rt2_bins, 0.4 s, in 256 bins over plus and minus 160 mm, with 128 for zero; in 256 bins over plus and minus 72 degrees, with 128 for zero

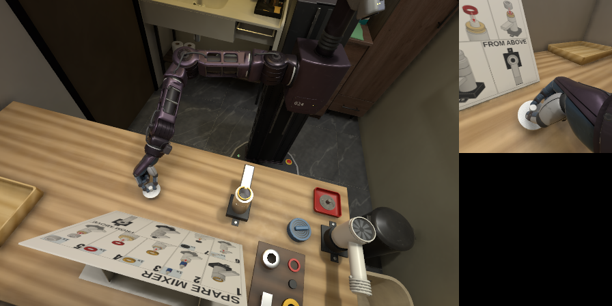R 492 -532 33, 52 31 -79, 51 -86 0, 3, tips 13 28 104, 14 49 105, 6 37 56, -9 35 50, -18 34 46. Base. Camera 763 -305 693, -57 3 -82, -8 99 10

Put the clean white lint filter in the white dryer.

0 135 170 183 128 128 143 255 128 128 128 128 128 128 128 128 128 128 128 128 128 128 128 128 128 128
